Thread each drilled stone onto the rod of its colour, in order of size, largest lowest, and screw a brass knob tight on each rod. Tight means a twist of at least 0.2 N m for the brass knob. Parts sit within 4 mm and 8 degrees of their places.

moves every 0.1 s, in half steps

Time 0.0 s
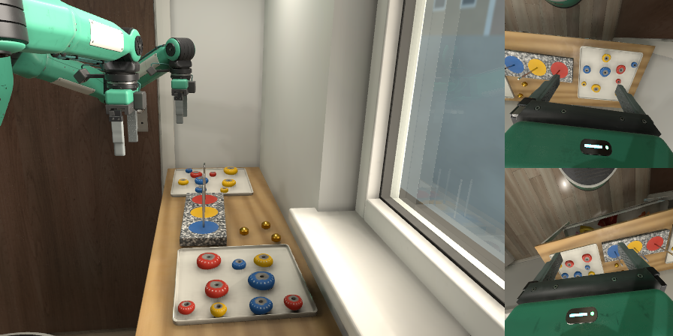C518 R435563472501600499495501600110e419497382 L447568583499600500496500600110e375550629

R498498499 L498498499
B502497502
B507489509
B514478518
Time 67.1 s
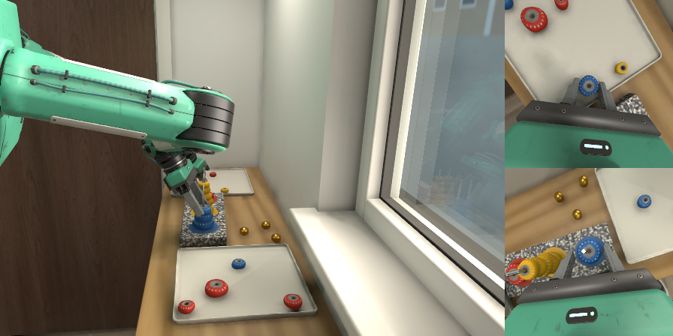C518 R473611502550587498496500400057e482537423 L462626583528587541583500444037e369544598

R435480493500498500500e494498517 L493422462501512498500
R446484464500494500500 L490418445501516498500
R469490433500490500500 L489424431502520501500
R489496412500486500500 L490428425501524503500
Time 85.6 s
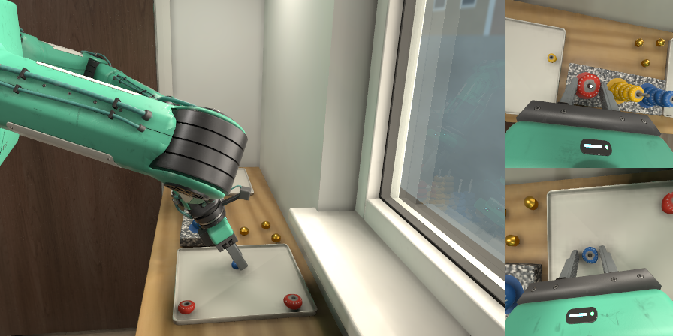C518 R501627464548587514527501404041e487538374 L469605553550586505511500401042e368532601

R498506499 L497548497e514516493
R498504499 L499542497
R498504499 L501528498
L496516498
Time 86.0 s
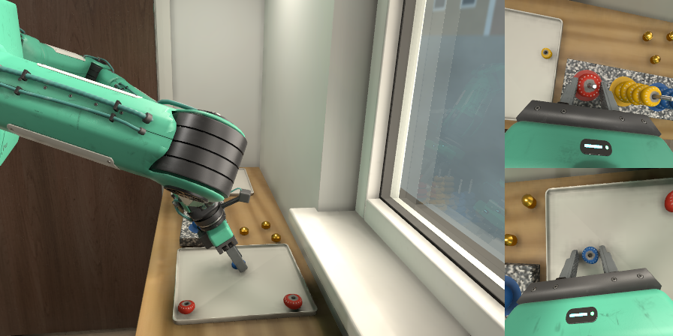C518 R500629464548587514527501404041e487539374 L469613553550586505511500401042e369535600

R499500497 L498504499
hold
hold
R498500499500500500483 L499498497500500500513
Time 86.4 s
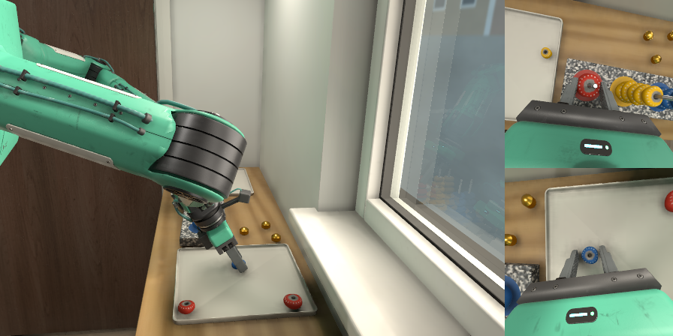C518 R501629464548587514527501404041e487539374 L469614553550586505511500401043e369535600

hold
hold
hold
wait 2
R498486499500500500490 L496480498
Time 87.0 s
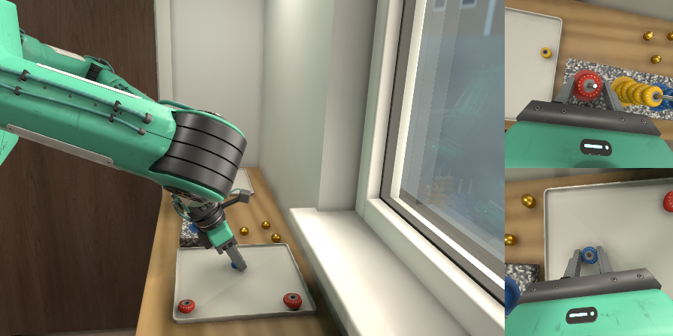C518 R500628464548587514527500404030e487539374 L469614553550586505511500401055e369535600

R498472499e505480502 L494458499
R496454505500502500500e507472508 L494428499502496501500
R487442514e508470510 L489412500501490503482
R476436529500504500500 L491404500499476502500
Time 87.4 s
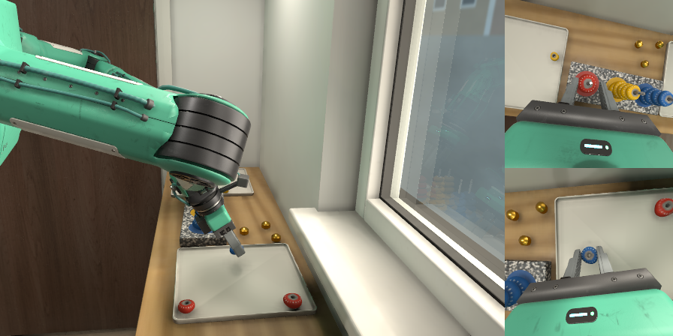C518 R499619466548587513526500404030e488534375 L467598553549587508516500401037e368530602

R469440539500506500500 L490412507499464502500
R463442547500508500500 L496444529498458504500
R461446548500508500500 L500482553498458504500
R460446550500508500500e506482560 L506506564498458504500
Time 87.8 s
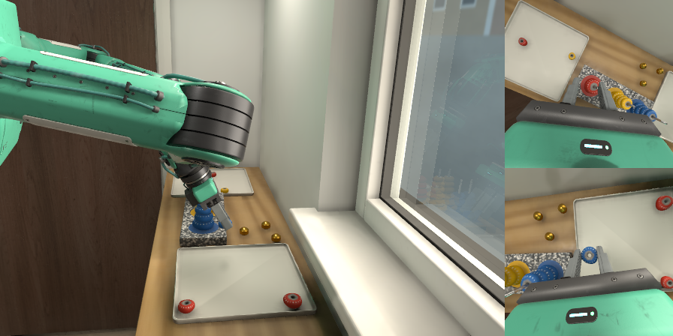C518 R492608474548587511522500402030e490531384 L467589559544588519541499409037e368527602

R462444549500508500500e503478565 L507520562498458504500
R461444548500508500500 L512528556500456504500
R459448547500508500500 L516536547499456502500
R461452548500508500500 L522542539499458502500
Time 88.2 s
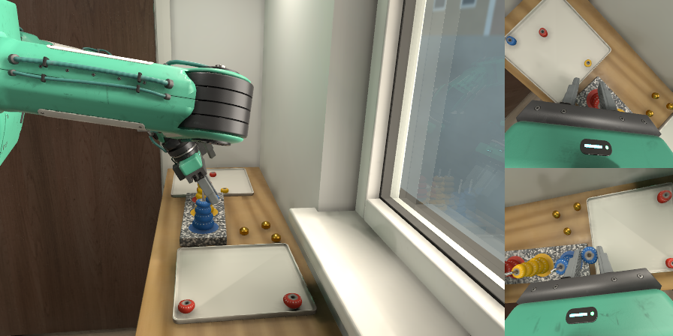C518 R483597485549587508516500401030e490527397 L469595572534589530568500426037e372529601

R462458549500508500500 L526546536499458502500
R464466545500506500500 L527548532499460502500
R467474538500504500500 L527548528497462501500
R471482531 L528544521497468501500e548524476
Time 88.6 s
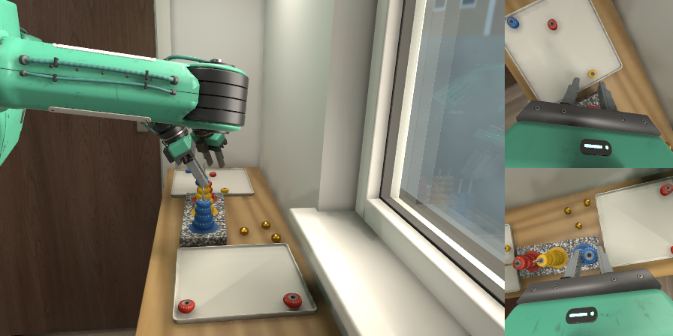C518 R475589495549587505511500401030e488526409 L476607580521590538588500452037e381535597

R475490526503502499500 L526542516499472502500e546518477
R482494520 L521536512500478500500
R484496515500502500500 L517530510500484500500
R488498512 L514520508500490500500
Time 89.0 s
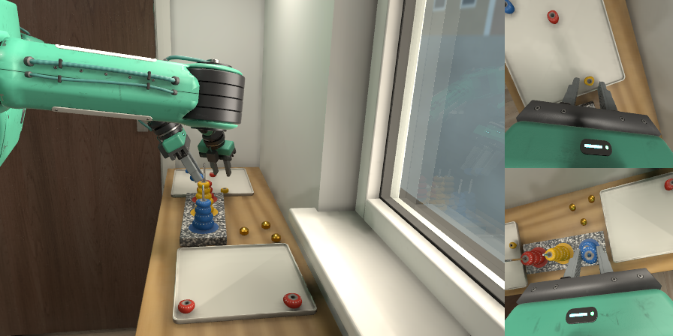C518 R472589500550587505510500401030e486526415 L480614583515591540594500465037e388539593

R490500508 L511514505
R494500504e498494510 L505508502501498498500
R495498502e499492506 L503504499
Re498500504 L501500498500500500500
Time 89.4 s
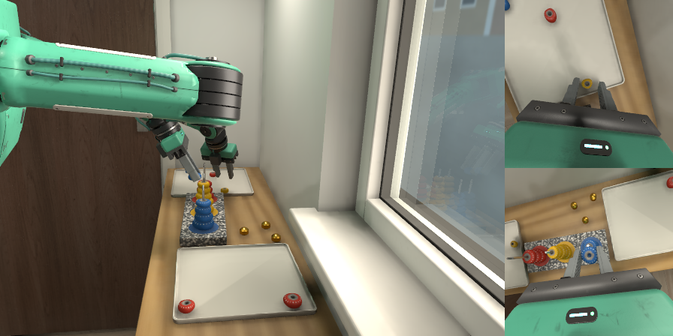C518 R470589501549587505510500400030e486525418 L482617584514591540595500467037e390540592

hold
hold
hold
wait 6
R503500497 L499504497
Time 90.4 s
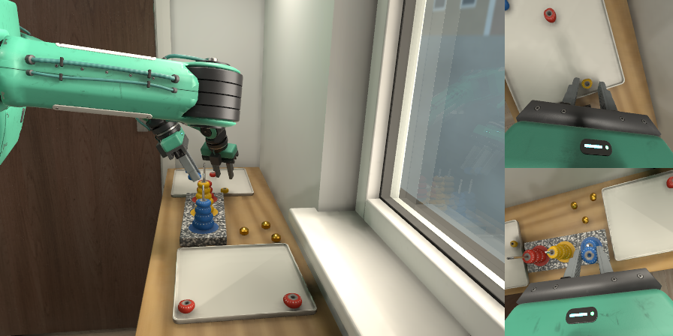C518 R470589501549587505510500400030e486526418 L482617585514591540594500467037e390540592

R512500499 L498510499
R520504500 L498516499
R522506501 L499520502
R518508499 L500524500
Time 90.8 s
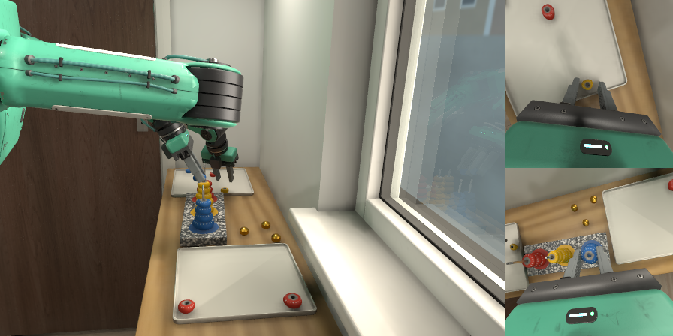C518 R474590502549587505510500400030e486526417 L482620585514591540594500467037e390542591

R512510499 L498524499
R505512498 L498522499
R499516497 L498518499
R498518499 L499514497
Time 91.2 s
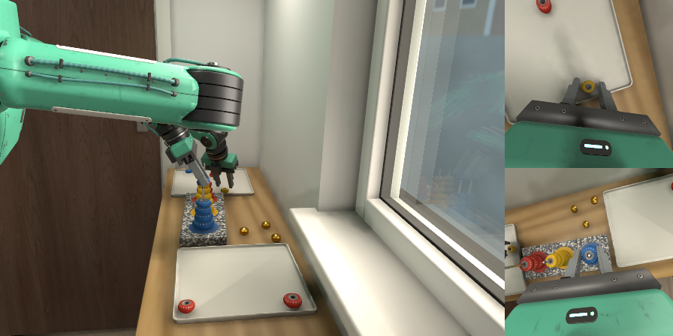C518 R476593502549587505510500400030e486528416 L482626585514591540594500467037e391544590

R498520499 L499512497
R499524497 L499512497
R497528497 L499510497
R497528497 L499508497
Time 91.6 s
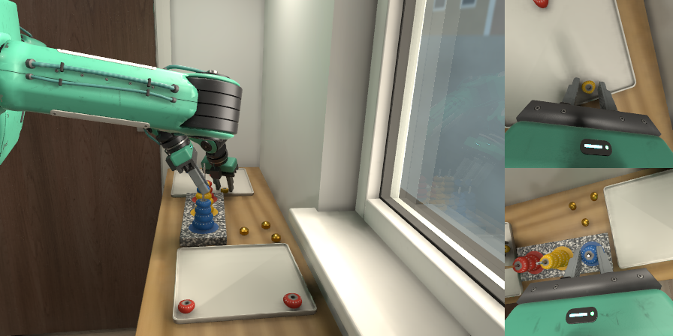C518 R476598502549587505510500400030e485531417 L482629585514591540594500467037e391545589

R497526497 L499504497
R499520497 L498502499
R499512497 L498502499
hold
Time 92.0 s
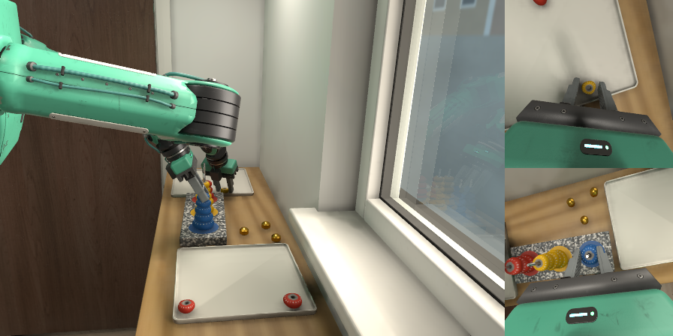C518 R476603502549587505510500400030e485534417 L482630585514591540594500467037e392546589

L499500497
R499500497500500500513 L499500497500500500483
hold
hold
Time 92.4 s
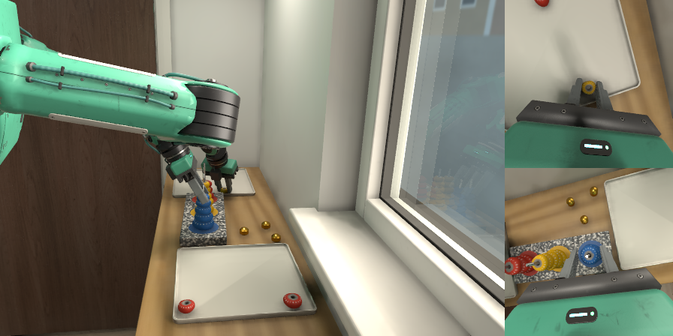C518 R476603502549587505510500400043e484534417 L482630585514591540594500467027e392546589

hold
hold
L499500497500500500492
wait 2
R496480498 L499484497
R493458497 L498466495
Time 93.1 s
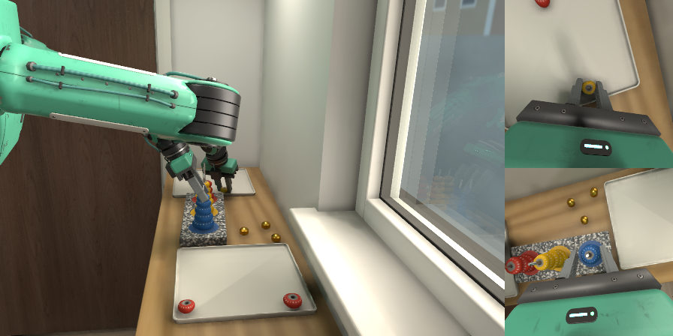C518 R475601502549587505510500400043e485533417 L482628585514591540594500467026e392546589

R492430494501502498500e507458503 L497440488500506500500
R493420486500506496497 L491426476500516500500
R513450462501512494500 L491418463500524500500
R537492433500518491500 L488422453500530500500
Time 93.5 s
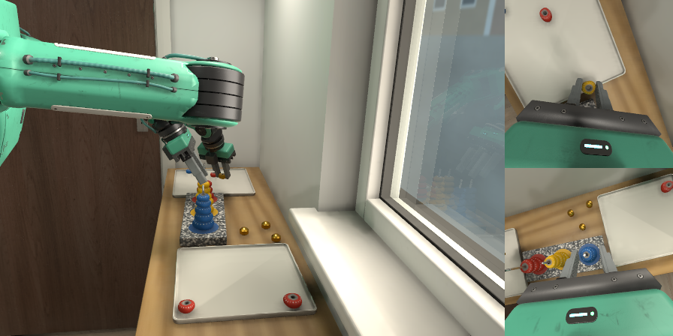C518 R477589497553585502504500400040e487525415 L480613580519591538589500455026e388540593

R554522415499524488500 L490428449500532500500e486464516
R557532414499526488500 L489434451500532500500
R553536417499526488500 L487438452500534500500
R552534418498528486500 L485444451500534500500
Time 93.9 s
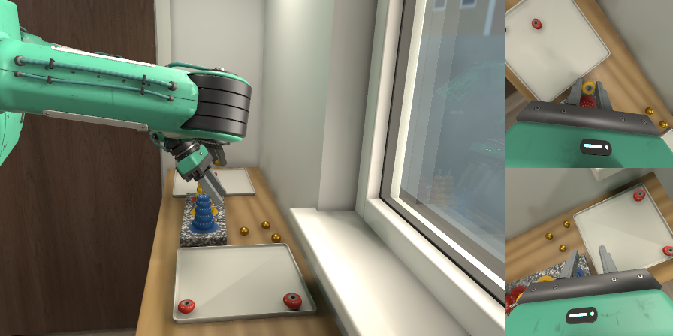C518 R489596480559580491485500401040e489528403 L478600569528591532576500435026e384533596

R552532418496530485500e503512460 L486450450500534500500
R552534418496530485500 L486454443500534500500
R552534418495530487500 L485464436500534500500
R553534417495530487500 L483470431500532500500
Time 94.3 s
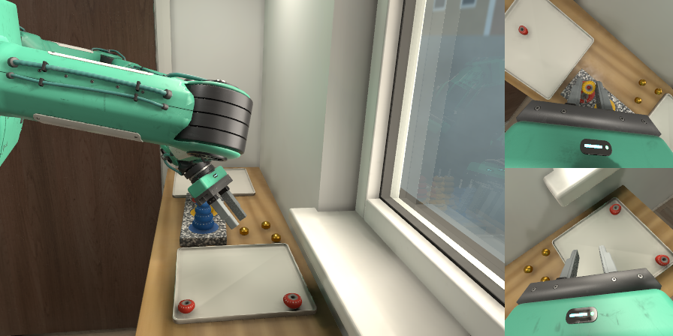C518 R499603465563574477466500406040e489532394 L476592559534590525560500420026e382529598

R553532417493528486500 L480480427500532500500
R551532417492526488500 L479488425500532500500
R550532419494526489500e497512468 L479496425500532500500
R550530424494524489500e496512474 L479500425500528500500
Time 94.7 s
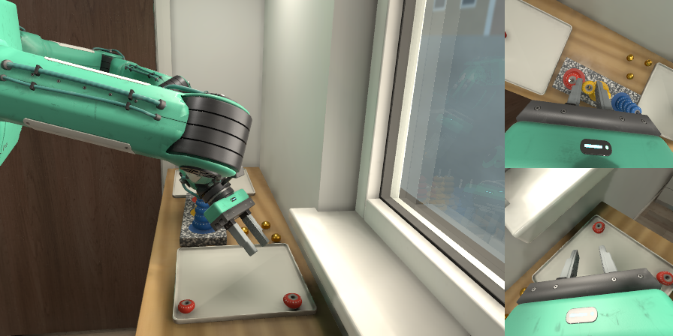C518 R512611446563566460446500416040e489535386 L472590542540590516537500407026e384529597

R541528433494518493500e496510479 L481502434500522500500
R535524443495514496500 L485500445500518500500
R526516457497510497500 L489500457500514500500
R520512465497508497500 L489500466499508502500
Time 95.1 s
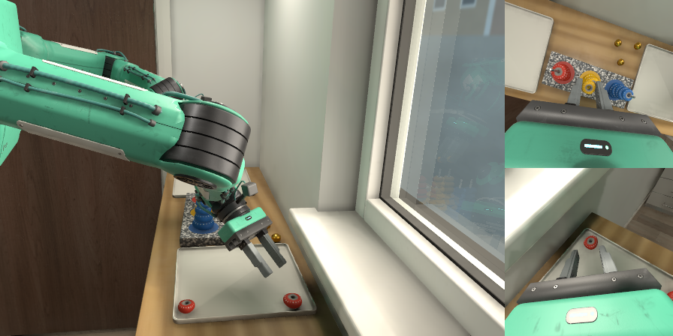C518 R519616436561563452438500422040e488537381 L469590531541591511525500403026e387530596

R515508476 L492498474499504502500
R511506481499502497500 L493498481
R505504489 L495498487
R501502494 L497500492
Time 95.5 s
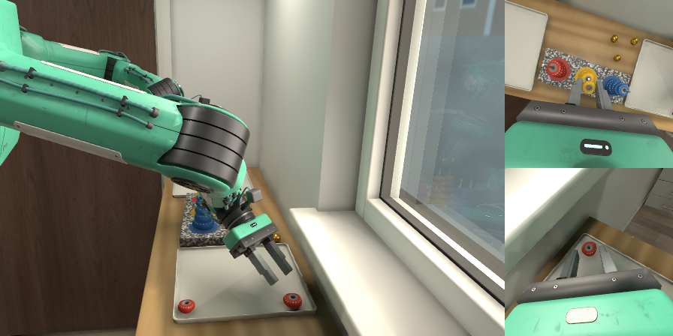C518 R522617432561561450437500423040e488538379 L468590528541591510524500403026e389531595

hold
R499498497
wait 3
L498496499501500498500
hold
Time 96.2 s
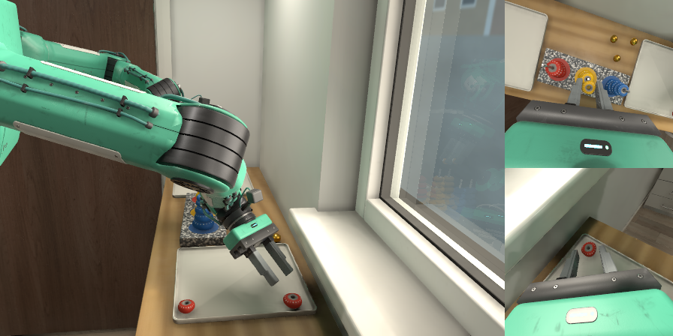C518 R522617432561562450437500423040e488538379 L468590528541591510524500403026e389531594

R499498502
hold
hold
hold
R502502496 L503500499
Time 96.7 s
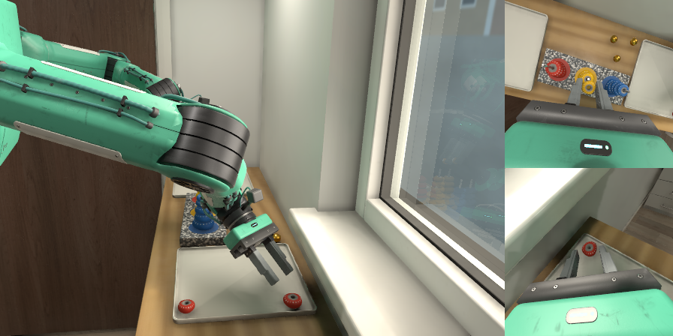C518 R522617432561562450437500423040e488538379 L468590528541591510524500403026e389531594

R508506493 L506502501
R517512488 L512504503
R520516485 L514504504
R520520485 L512508503
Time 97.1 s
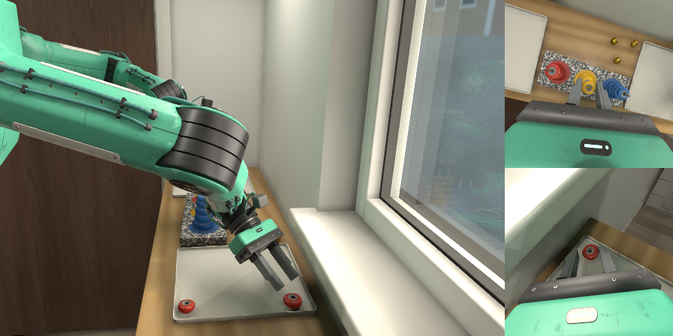C518 R525619431561562450437500423040e488539378 L470591528541591510524500403026e390532594

R517520488 L508510501
R511518490 L502514501
R508516493 L498516499
R502516495 L498518499
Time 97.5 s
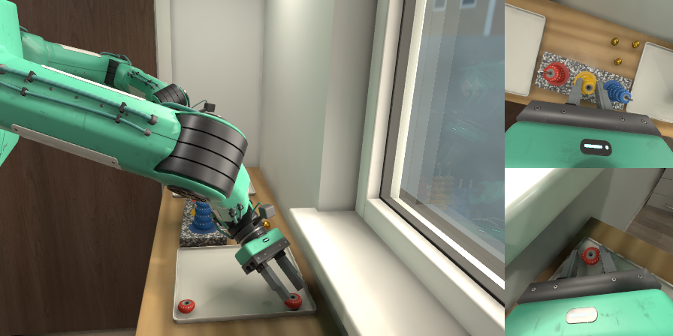C518 R529624428561562450437500423040e487540378 L472594529541591510524500403026e391533593

R502514496 L498520499e503504497
R502510496 L498522499
R501508498 L499520497
R499506497 L499516497
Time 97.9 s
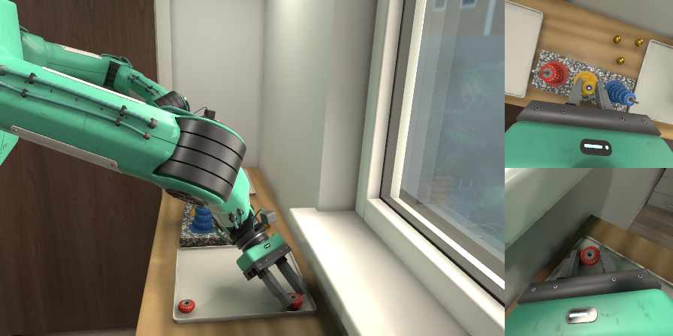C518 R529627428561562450437500423040e486542378 L472599529541591510524500403026e391534593

R499504497 L498510499
hold
hold
hold
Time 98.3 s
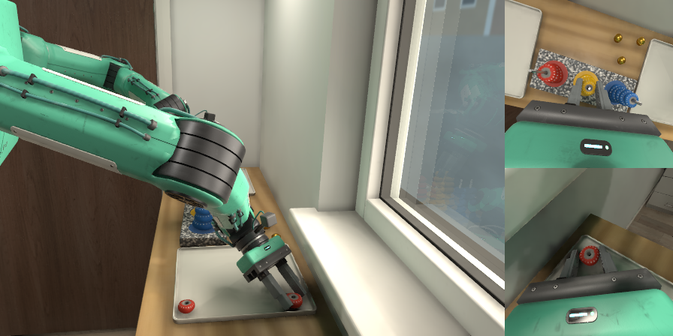C518 R529628428561562450437500423040e486542378 L472601529541591510524500403026e391535593

R498498499500500500491 L498498499500500500513
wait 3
R498498499500500500492
hold
hold
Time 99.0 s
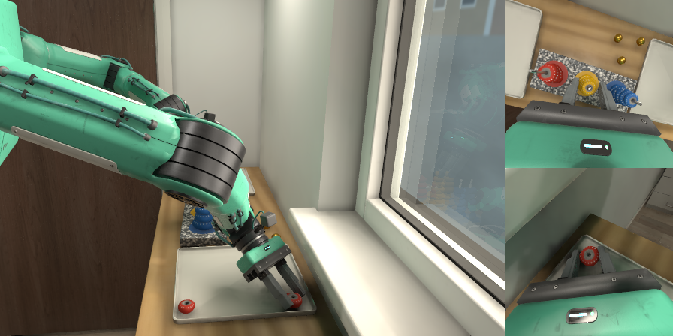C518 R529628428561562450437500423037e486542379 L472601529541591510524500403039e391535593

R488486503 L485494495
R472472509 L468490492
R454456519500494500500 L450484495500498500500
R442446531500488500500e508474501 L440482506500496500495
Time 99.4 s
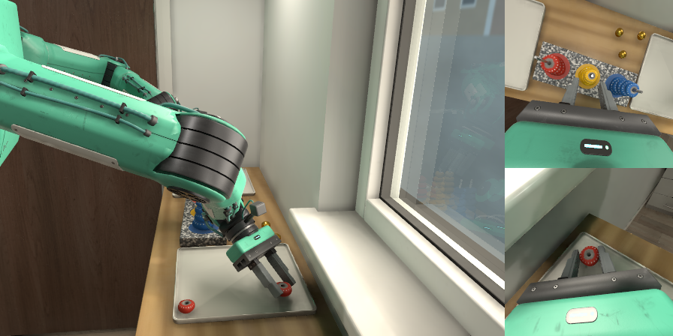C518 R522621431563562452439500421036e487540378 L465599528541591511525500403039e388535594

R442448551500484500500e510474522 L450492537500490500500
R448456571500480500500 L470506570500482500500
R455464585500478500500 L483514587501476498500
R460468589500476500500e506486560 L486516588501474498500
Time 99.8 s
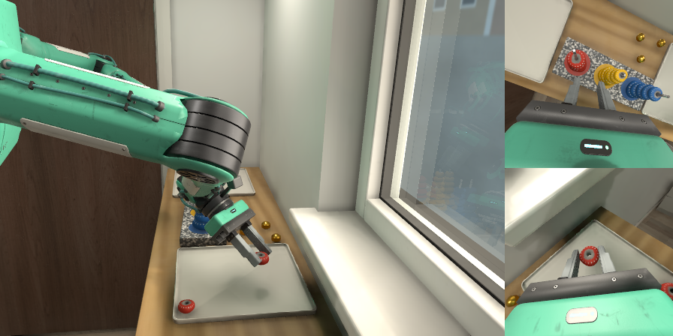C518 R512613446569562462452500412036e488536384 L458600542540590516538500407034e376533599

R460468589500472500500e508462574 L488514585501474498500
R458468588500472500500e506460575 L488512585501472498500
R458468588502472501500e500472568 L487512586501470498500
R460470587502470501500 L487512586503468499500
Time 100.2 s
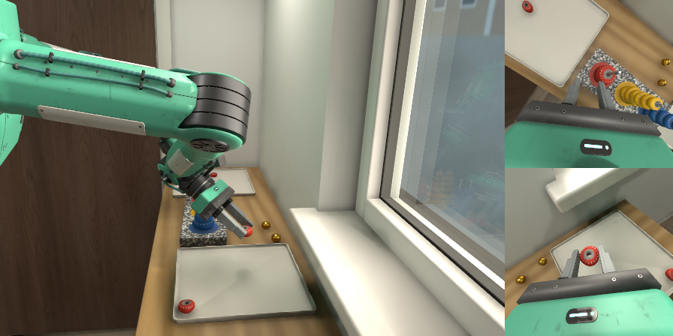C518 R503606465575562477471500404036e489530399 L455603561537590525557500418034e365532602

R460470587500468500500 L488512585503466497500
R460468587500468500500 L487512582503466497500
R459468587502468501500 L486512584501466498500
R459468587503468499500e491476553 L486512584501466498500
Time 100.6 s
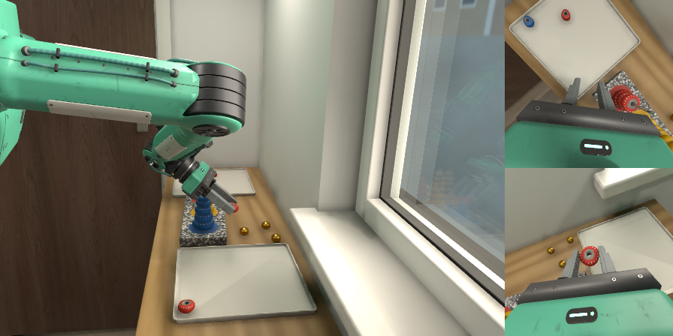C518 R494600484578562495494500400036e488526410 L453606579530589534575500434034e359531603

R459468585501468498500 L486512584503466499500e488492503
R459468587500468500500 L486512584503466499500
R459468587502468501500 L486512584503466499500
R459470587502468501500 L487514582503468499500
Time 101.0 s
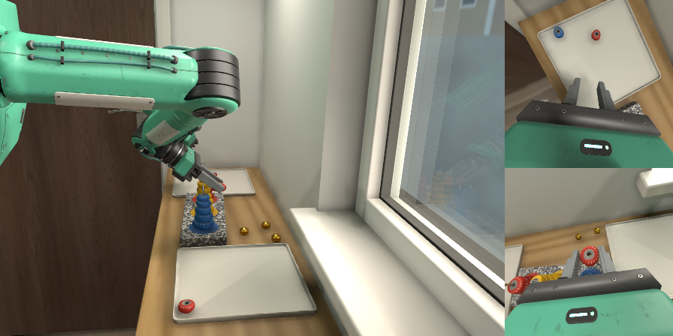C518 R485594503577562514518500402036e485521421 L450610598521588542589500455034e356530603

R459470587502468501500 L487512582503468499500
R459470587500470500500e480484550 L486512584503470499500
R458474588501472498500e479480552 L486512584504472500500
R457480590503474499500e475486555 L487512582503472499500
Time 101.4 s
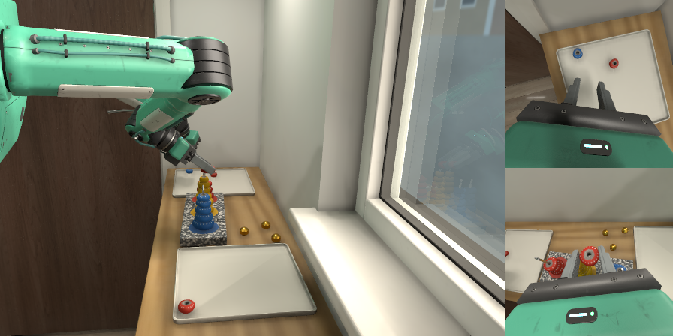C518 R477589520574562528536500407036e481517432 L447612614513587547596500473034e355530603

R456488588502476501500 L487512573503476499500
R460488583500478500500 L490504566503480499500
R464496569500482500500 L489506552502486501500
R469498558502484501500 L492504542502490501500
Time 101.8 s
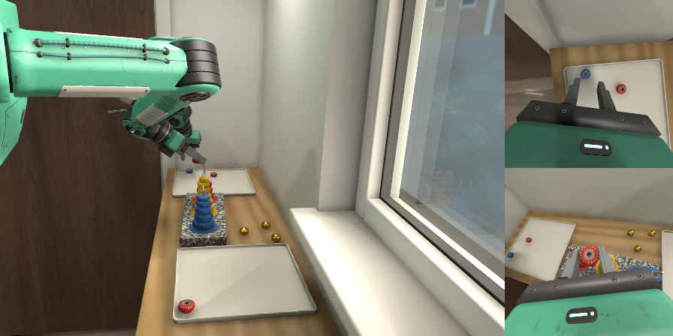C518 R468587539567562540551500414036e475518442 L444615629505587549599500489034e355532603

R475498546502488501500 L494504532503492499500
R482498536501492498500 L495502526501494498500
R487500525e482504525 L495500520500496500500
R488500517e488500517 L496498514
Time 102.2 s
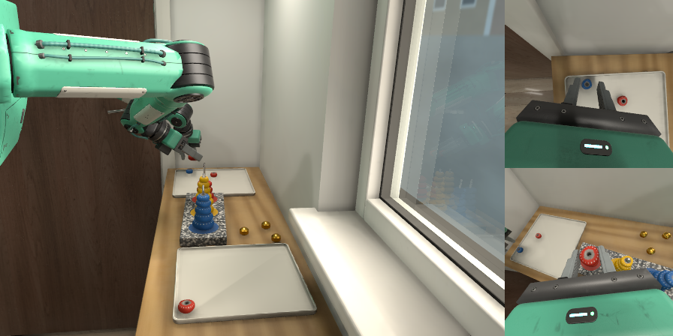C518 R464588547566561544555500417036e471519448 L443616635504587550600500493034e356532603

R494498508502500501500e492500512 L499498508e507500499
R496498505e495502506 L498498504e509494500
R497496501e495502506 L500496500
Re496508505
